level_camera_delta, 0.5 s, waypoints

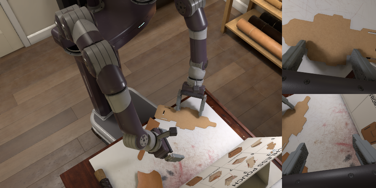R 48 981 454, 57 79 23, 37 1 -93, 94. L 134 1094 679, -18 81 -55, -95 0 32, 94. Base. Camera 1880, -6 81 58, 100 8 0

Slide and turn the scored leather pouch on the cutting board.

R501501499500500500500 L501500499501499499488 B500500500
